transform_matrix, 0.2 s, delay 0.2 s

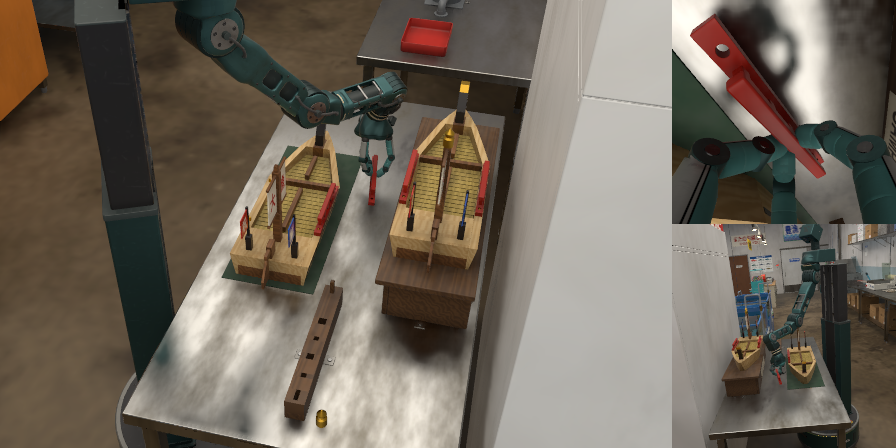R 484 192 51, -10 -32 -94, 23 -93 29, 5, tips 0 -6 148, 16 10 152, -6 4 148. Base. Camera -35 -1452 1294, 19 74 -64, 97 -23 2
matrix: 0.969 0.226 -0.099 0.484 0.184 -0.929 -0.321 0.192 -0.164 0.293 -0.942 0.051; gripper: 0.005; thumb: 0.000 -0.006 0.148; index: 0.016 0.010 0.152; middle: -0.006 0.004 0.148
base: 0.000 0.000 0.000

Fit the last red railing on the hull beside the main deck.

matrix: 0.969 0.227 -0.099 0.485 0.184 -0.929 -0.322 0.191 -0.165 0.294 -0.942 0.077; gripper: 0.026; thumb: 0.000 0.014 0.134; index: -0.021 -0.013 0.121; middle: 0.022 -0.012 0.123
